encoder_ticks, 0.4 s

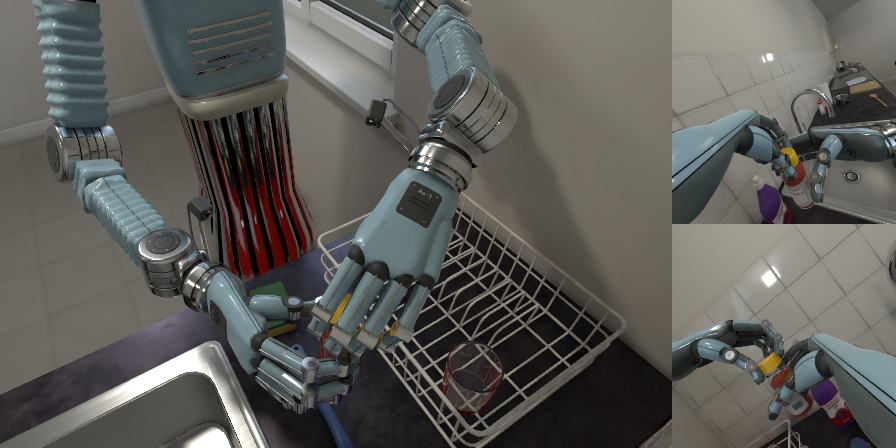R joints 13 20 -12 82 106 -13 -6, 615 -110 285, 30 94 -17, 95 -28 14, 68, tips 16 47 128, 25 131 127, 6 132 127, -11 133 122, -27 135 106. L joints 61 23 -46 59 96 -45 -26, 619 -107 327, -15 -32 -94, -58 80 -17, 33, tips 16 -67 127, 25 -116 128, 6 -116 128, -11 -110 122, -28 -112 106. Torso joints 679. Camera 842 -242 706, -62 36 -70, 52 85 -2
2200,2280,1912,2981,3258,1902,1976,68,16,47,128,25,131,127,6,132,127,-11,133,122,-27,135,106,2740,2311,1529,2716,3139,1542,1750,33,16,-67,127,25,-116,128,6,-116,128,-11,-110,122,-28,-112,106,679

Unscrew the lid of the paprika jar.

2204,2281,1910,2979,3256,1904,1979,61,16,52,128,25,126,127,6,127,127,-11,128,122,-27,131,106,2740,2312,1529,2716,3139,1542,1751,18,18,-84,124,23,-100,125,6,-107,125,-11,-110,122,-28,-112,106,679
